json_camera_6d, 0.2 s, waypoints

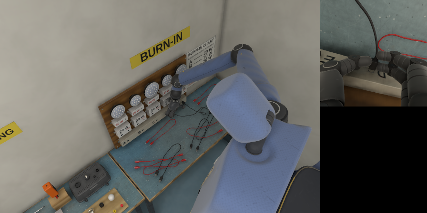R 100 52 1804, -3 56 83, -58 66 -48, 9, tips 0 -16 159, 15 15 159, -15 16 161. Base. Camera 1424, -8 -68 -73
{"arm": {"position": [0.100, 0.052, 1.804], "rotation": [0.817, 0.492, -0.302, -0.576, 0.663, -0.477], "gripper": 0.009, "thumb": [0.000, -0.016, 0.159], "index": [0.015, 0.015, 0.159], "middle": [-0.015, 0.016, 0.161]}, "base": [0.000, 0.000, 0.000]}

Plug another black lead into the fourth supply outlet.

{"arm": {"position": [0.097, 0.050, 1.806], "rotation": [0.816, 0.493, -0.302, -0.577, 0.664, -0.477], "gripper": 0.000, "thumb": [0.000, -0.006, 0.153], "index": [0.015, 0.010, 0.156], "middle": [-0.015, 0.003, 0.155]}, "base": [0.000, 0.000, 0.000]}
